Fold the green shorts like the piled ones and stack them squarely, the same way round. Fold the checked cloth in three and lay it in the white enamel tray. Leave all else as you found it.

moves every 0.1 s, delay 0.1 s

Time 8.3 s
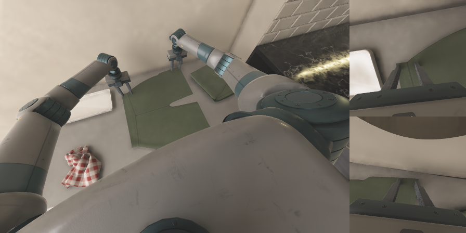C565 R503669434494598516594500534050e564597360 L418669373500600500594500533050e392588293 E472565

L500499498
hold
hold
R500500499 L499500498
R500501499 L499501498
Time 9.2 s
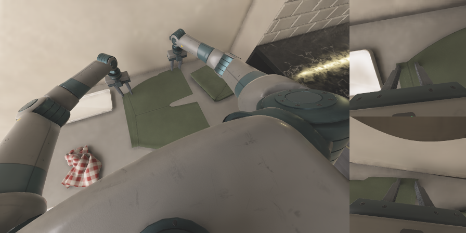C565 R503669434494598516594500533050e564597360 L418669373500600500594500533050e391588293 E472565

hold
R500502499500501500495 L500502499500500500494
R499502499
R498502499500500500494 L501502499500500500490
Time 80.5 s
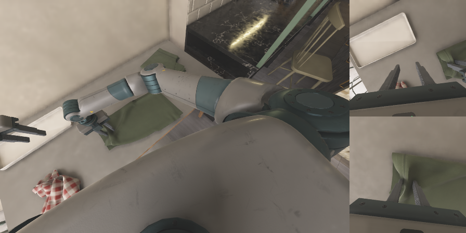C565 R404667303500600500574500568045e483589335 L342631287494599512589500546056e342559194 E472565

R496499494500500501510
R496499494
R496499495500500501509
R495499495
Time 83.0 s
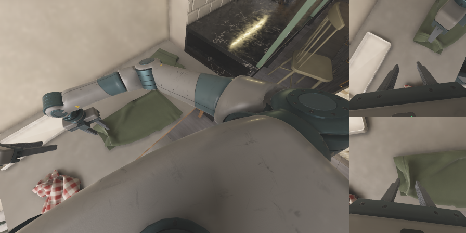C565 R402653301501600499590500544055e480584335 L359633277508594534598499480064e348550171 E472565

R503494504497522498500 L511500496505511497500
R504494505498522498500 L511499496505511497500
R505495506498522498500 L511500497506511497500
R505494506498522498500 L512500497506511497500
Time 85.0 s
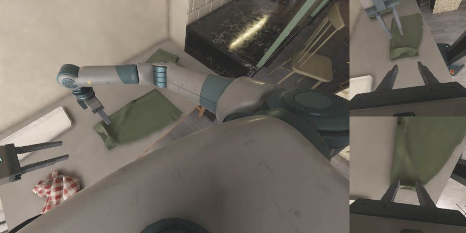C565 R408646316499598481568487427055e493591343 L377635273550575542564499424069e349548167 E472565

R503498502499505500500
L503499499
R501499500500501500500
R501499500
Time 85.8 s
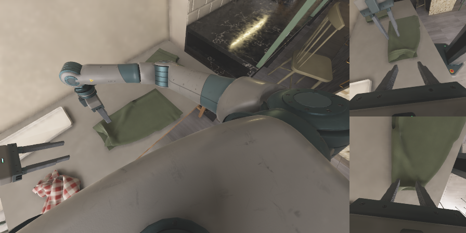C565 R409645317498598481563486423055e493591344 L378635273552574541562500421069e349549168 E472565

B517527514
L497502500 B522537519
B524541520
B522536518
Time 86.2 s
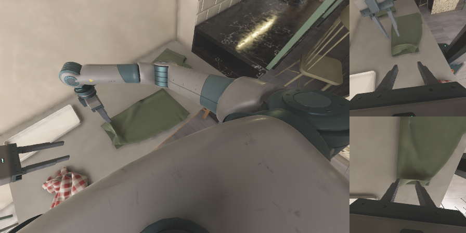C565 R408645317498598481563486423055e492591343 L377635273552575541562500422069e348549168 E472565

B515525513
B506511506
hold
hold
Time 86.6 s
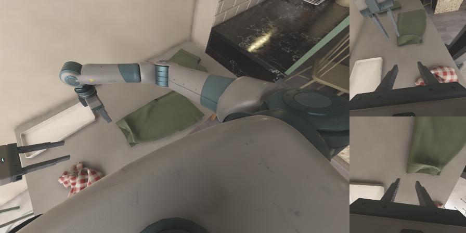C565 R410646317499598481563486423055e496591344 L380636273553574541562500421069e352548168 E472565

hold
hold
hold
hold
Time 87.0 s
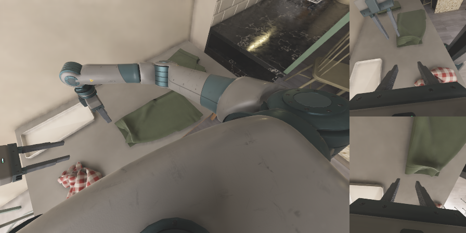C565 R409645317498598481563486423055e493591343 L378635273552575541562500422069e349549168 E472565

hold
hold
hold
hold
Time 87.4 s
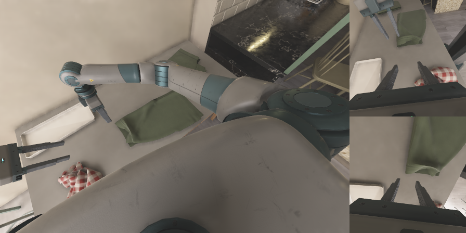C565 R409645317498598481563486423055e493591344 L378635273552575541562500421069e349549168 E472565

hold
hold
R504504501501500499500
R508510502501500498500
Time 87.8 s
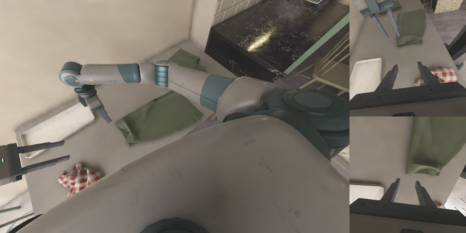C565 R409645317498598481563486423055e493591343 L378635273552574541562500422069e349549168 E472565

R512517504502500496500
R515522505502500495500
R515526505503500493500
R514528504503500493500
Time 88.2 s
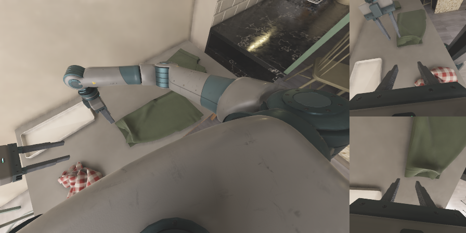C565 R412650318502598482562485423055e494593343 L378635273552575541562500422069e349549168 E472565

R511530501503500494500
R508530499503500495500
R505527498
R503523498
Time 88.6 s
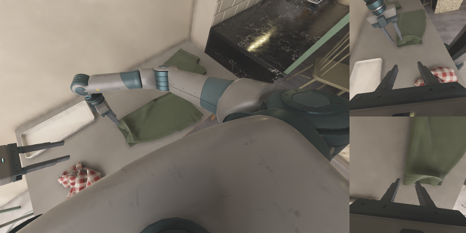C565 R415660319509598485561483422055e493596341 L378635273552575541562500422069e349549168 E472565

R503517499
R502512499
R501507500
R501503500
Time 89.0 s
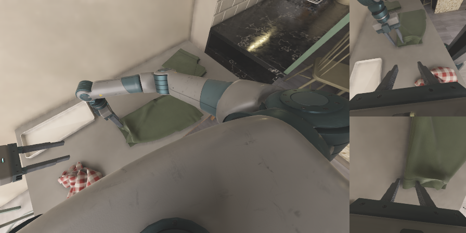C565 R416667319511598486561483422055e493598339 L378635273552575541562500422069e349549168 E472565

hold
hold
R503499498498500499493
R504498497496500498486
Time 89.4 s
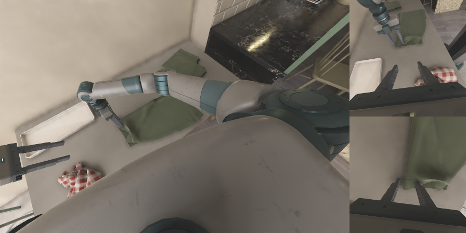C565 R416668319511598486561482422050e493598339 L378635273552575541562500422069e349549168 E472565

R504498496495500497500
R504498495495500496492
R504498495494500496500
R504498495494500495493
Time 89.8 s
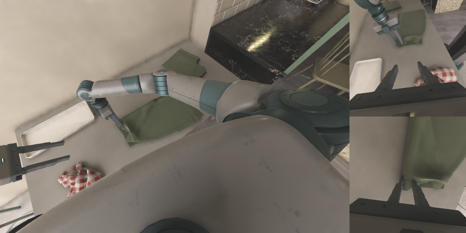C565 R417668318514597481560476423033e492598338 L378635273552575541562500422069e349549168 E472565

R504498496494500495500
R504499495493500495493
R504499495493500495500
R504499495493500495494
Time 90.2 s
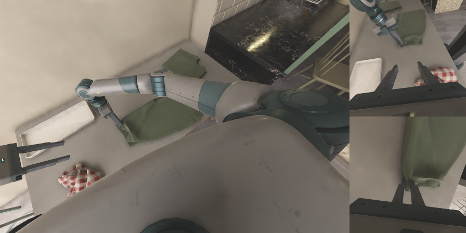C565 R418668316520594474558467426019e490598336 L378635273552575541562500422069e349549168 E472565

R504499496494500495500
R504500497495500496493
R504501498497500497493
R503502498
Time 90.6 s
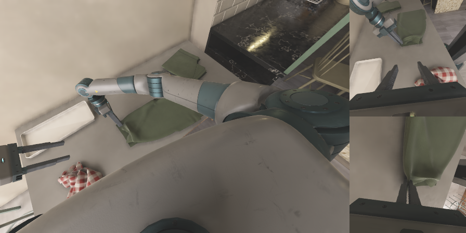C565 R419668315525591467556459428006e487597334 L378635273552575541562500422069e349549168 E472565

hold
hold
R502502499
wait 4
R503495500498500504500
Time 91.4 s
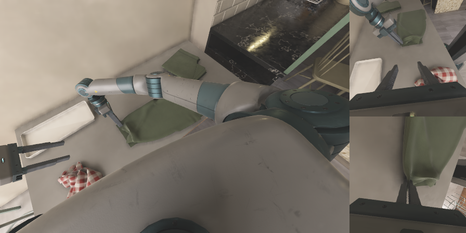C565 R419668315526590466556457429006e486597333 L378635273552575541562500422069e349549168 E472565

R505488501496500507500
R509478504493501510500e529508520
R512469506491501513490e535508525
R515464508490501515500e543510526
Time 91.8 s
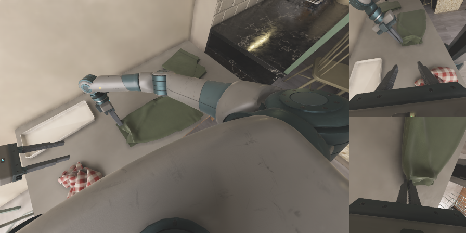C565 R420664315519591462559459430006e491598337 L378635273552574541562500421069e349549168 E472565

R517463508489500517500
R519463509489500517500
R520463510489500517500
R521463512490501517500
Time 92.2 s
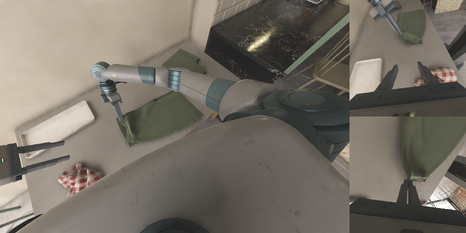C565 R425652318501588452566463435005e507602346 L378635273552574541562500422069e349549168 E472565

R522464513490501517500
R523464513489501518500
R523464514489502518500
R524465515489502518500
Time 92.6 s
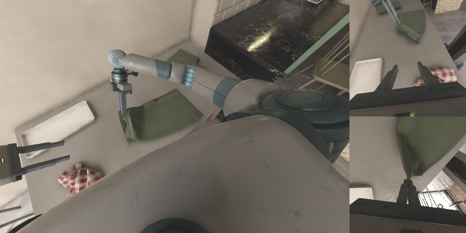C565 R432640323484580442572470438005e524604352 L378635273552574541562500422069e349549168 E472565

R524466515489502518500
R522470514490502516500
R520474513492501514500
R515480510494501511500
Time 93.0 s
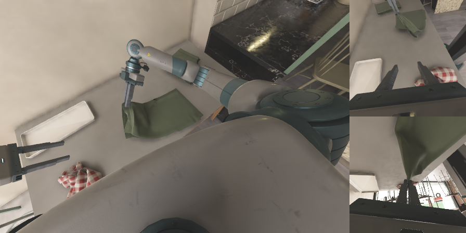C565 R439629328467568434576477439005e539608353 L378635272552574541562500422069e349549168 E472565

R512485507495501508500
R507491504
hold
hold
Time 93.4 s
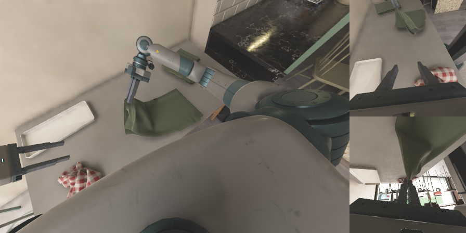C565 R443625330461561431577480439005e547609353 L378635272552575541562500422069e349549168 E472565

hold
hold
L509499504498499497500
L518500508496497494494
L529501514493495490500
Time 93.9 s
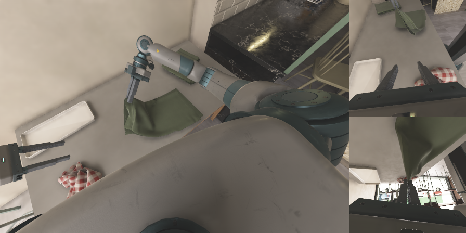C565 R443625330461561431577480439005e547609353 L379635273553574541562498422069e349549168 E472565

L536502519491494487490
L541502521490493486500
L544502522490493485495
L544502522489492485500
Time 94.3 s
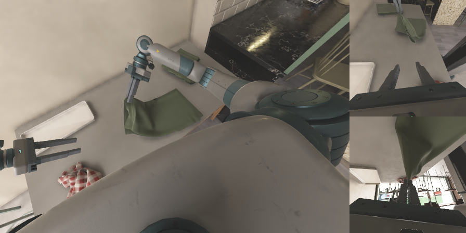C565 R443625330461561431577480439005e547609353 L393637280562569537567478429052e346557177 E472565

L544502523489492484496
L544502523489492484500
R501499499500500501500 L545503523490493484495
L545502522490493484500e498525532
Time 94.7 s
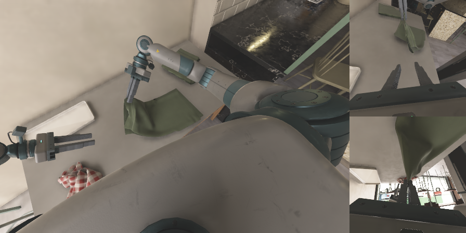C565 R443625330461561431577480439005e547609353 L405638287570562535567460437043e345564184 E472565

L544502522490493485496
L539502520490493486500
R502499500 L534501517492494488500
L526501512494495491500
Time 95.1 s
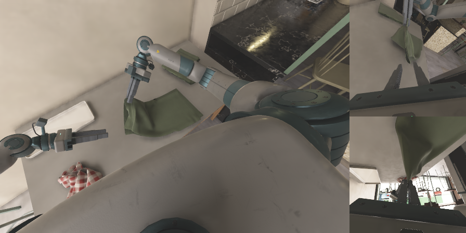C565 R443625330461561431577480439005e547610353 L420639295578553534562440450039e344574195 E472565

L519500509496497494500
L512500505497498496500
hold
hold
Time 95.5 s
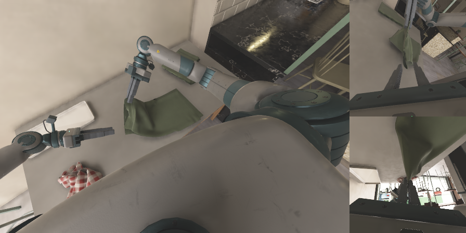C565 R443625330461561431577480439005e547610353 L424639297580549534560435454039e345576198 E472565

hold
hold
L505500502501500500532
L510501505
L517504508
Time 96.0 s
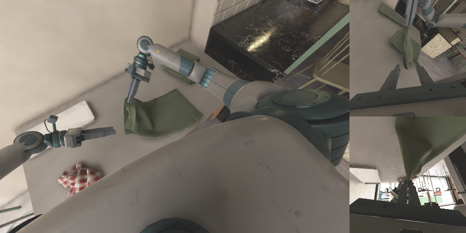C565 R443625330461561431577480439005e547610353 L425639298580549534560434454068e345577199 E472565

L521506510
L523508511
L524510511e502511522
L524511510
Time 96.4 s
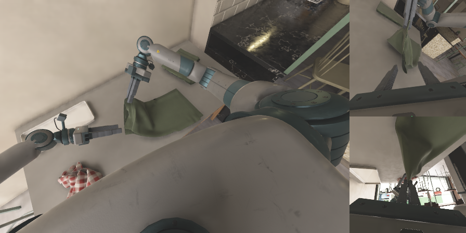C565 R443625330461561431577480439005e547610353 L432642301580549535560435454071e345580203 E472565

L524511510
L523512509
L523512509
L521511508
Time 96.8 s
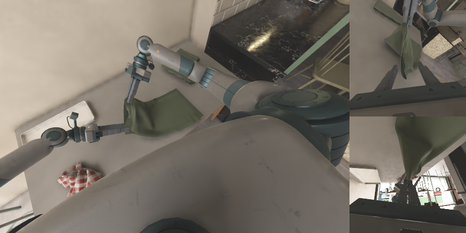C565 R443625330461561431577480439005e547610353 L439646304580549534560434454071e346584210 E472565

L518509507
L514507505
L510505504
L507503502
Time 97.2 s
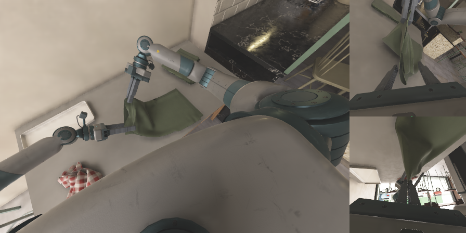C565 R443625330461561431577480439005e547610353 L445649307580549535560435454071e348588215 E472565

hold
hold
hold
L501499499499500501497
L501499499499500501496
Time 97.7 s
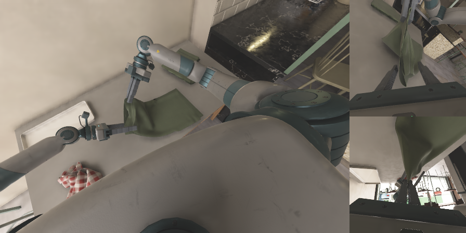C565 R443625330461561431577480439005e547610353 L446650307580549535560435454071e348589216 E472565

hold
L501499499500500500497
hold
L501499500500500500497
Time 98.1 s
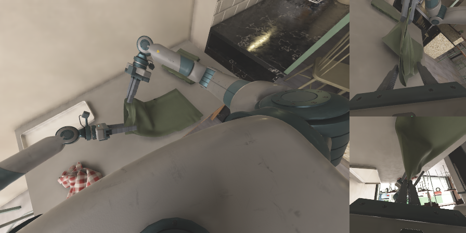C565 R443625330461561431577480439005e547610353 L446650307580550534560435454064e348588217 E472565

hold
L501499500500500500497
hold
L501499499500500500497
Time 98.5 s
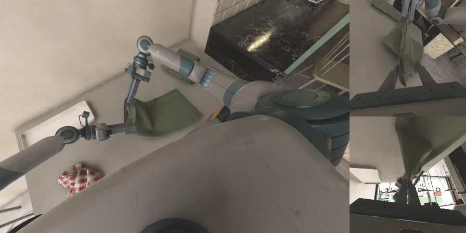C565 R443625330461561431577480439005e547610353 L446650307580549534560434454058e348588217 E472565

hold
L501500499500500500497
hold
L501499500500500500497
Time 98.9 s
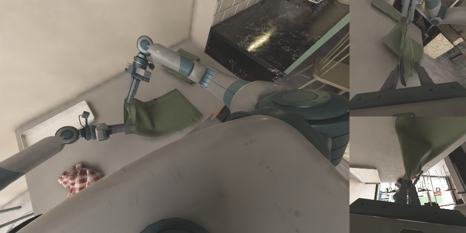C565 R443625330461561431577480439005e547610353 L446650307580549534560434454052e348588216 E472565

hold
L501499500500500500497
hold
L501499499500500500497
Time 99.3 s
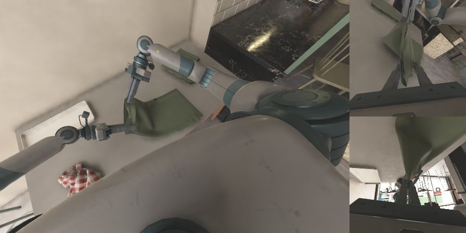C565 R443625330461561431577480439005e547610353 L446650307580549534560434454046e348588217 E472565

hold
L501499499500500501497
hold
L501499500500500500497
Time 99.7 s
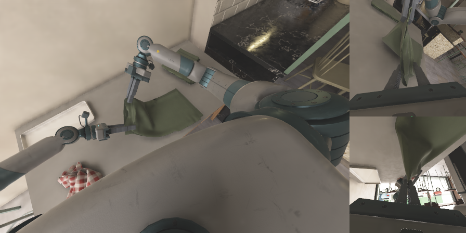C565 R443625330461561431577480439005e547610353 L446650307580549534560434454040e348588217 E472565

hold
L501499500500500500497
hold
L501499499500500500497
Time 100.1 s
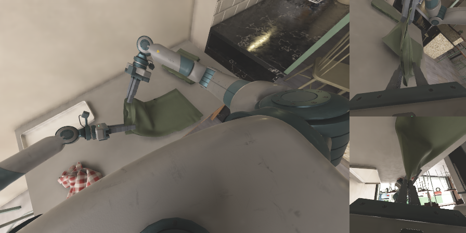C565 R443625330461561431577480439005e547610353 L446650307580549534560434454034e348588216 E472565

hold
L501500499500500500497
hold
L501499500500500500497
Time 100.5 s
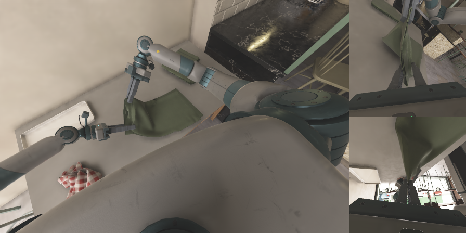C565 R443625330461561431577480439005e547610353 L445650307580549534560434454029e348589216 E472565

hold
L501499499500500500497
hold
L501499499500500501497
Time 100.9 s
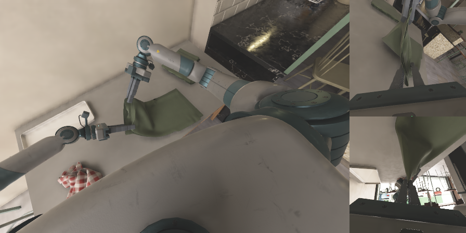C565 R443625330461561431577480439005e547610353 L445650307580549534560434454023e348589216 E472565

hold
L502499500500500500497
L502499500500500500500
L501499500500500500497
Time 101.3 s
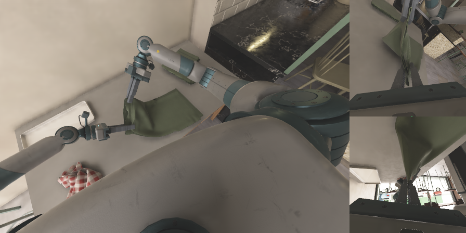C565 R443625330461561431577480439005e547610353 L446650307580550534560434454017e348588216 E472565

hold
L501499499500500500497
hold
L501500499500500500497
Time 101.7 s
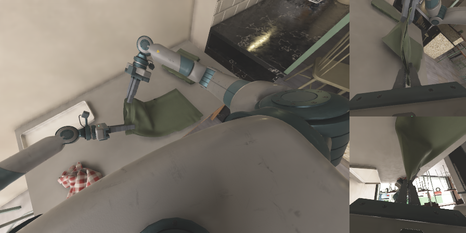C565 R443625330461561431577480439005e547610353 L446650307580550534560434454012e348588217 E472565

hold
L501499500500500500497
hold
hold
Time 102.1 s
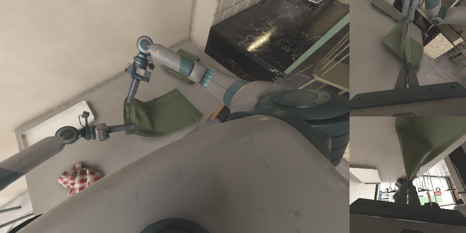C565 R443625330461561431577480439005e547610353 L446650307580549534560434454006e348589216 E472565

hold
L505498499498498501500
R502498501500500501500 L509497498495495502500
R504498502499500502500 L513494498492492503500e494482516
R505498503499500503500 L516492498491489503500e494479521
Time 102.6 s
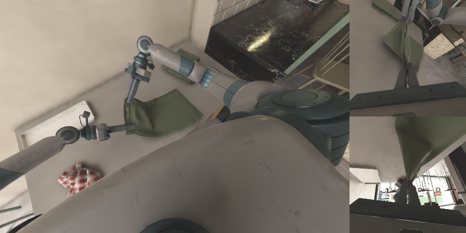C565 R443625330461561431577480439005e547610353 L447650307579551534561434457006e348587217 E472565

R505499503498500503500 L518490498489488503500e496486519
R505499504498500503500 L519489498489488503500e501498515
R505499504498500503500 L519488499488487504500
R505498503498501504500 L518488500488487504500
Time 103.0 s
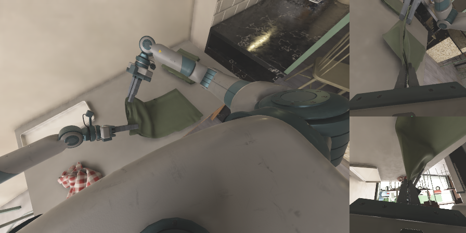C565 R444625331459558430577481440005e548610352 L452647306573558538568432473006e346582223 E472565

R505498503498501504500 L518488502487486504500
R505498503498501504500 L518488503487485504500
R505498504498500503500 L517488503487485504500
R504499504498500503500 L517487503487485504500
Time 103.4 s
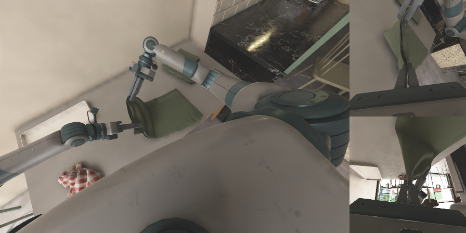C565 R445624332456555429578483439005e551612351 L458643307564566539574433494006e349588227 E472565

R504498503498500503500 L516486504488486504500
R504499503498501504500 L516486504488486504500
R504499503 L516485504488486504500
R504499503499501504500 L516485503487486504500
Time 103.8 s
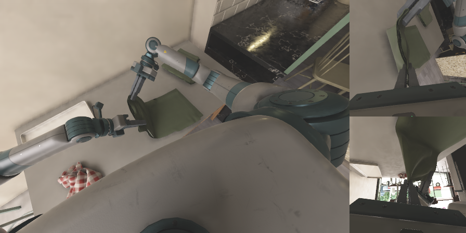C565 R446624334454552428578484440005e553613350 L463639308554575539576437516006e354593238 E472565

R504498503498500504500 L516485504487486504500
R504498504498500504500 L516484504487486504500
R505498504498500503500 L516484505487486504500
R505499505499501503500 L516484506487487504500e526490553
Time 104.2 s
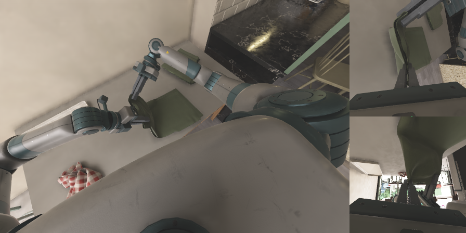C565 R447624335452548426579486440005e554614349 L468634310545582535574444537006e361595254 E472565

R507497506498502505500 L518484508487489506500e529485557
R510495509496503508500 L520482511488493509500e536476564
R515490513495505510500 L522481513488497512500
R520485517494505512500 L524479514488499514500
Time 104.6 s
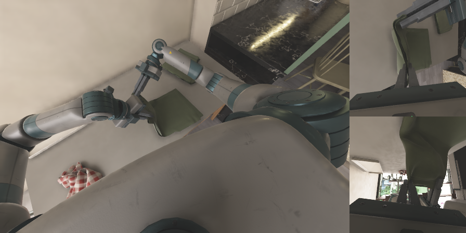C565 R450624337449543425579488440005e557615348 L473629313535589528571455554006e371591273 E472565

R523481520494506512500 L524480515488500514500
R525478521494505512500 L524480515489500514500
R524478521495505510500e518504493 L522482513490500512500
R521480518495504509500e514503495 L519484511492501510500
